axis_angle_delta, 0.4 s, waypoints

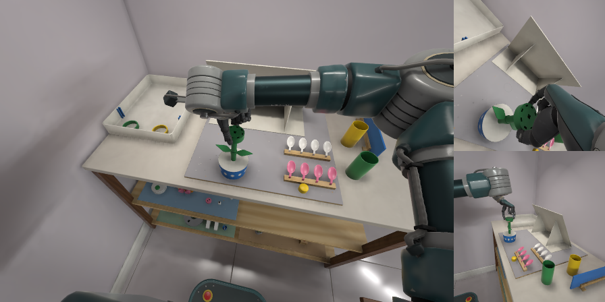R 505 73 198, -1 -21 -98, 99 -11 1, 36, tips 16 10 124, 15 78 126, 6 45 63, -10 43 55, -22 42 50. Base. Camera 128 14 579, 62 13 -78, 21 -98 0

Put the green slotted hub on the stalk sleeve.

position: 0.0 0.0 -0.5; rotation: -0.46 0.89 -0.04 0.5; gripper: 2.2; thumb: 0.1 1.3 -0.1; index: 0.1 -1.3 -0.2; middle: 0.0 0.0 0.0; ring: 0.0 0.0 0.0; little: 0.0 0.0 0.0
base: 0.0 0.0 0.0
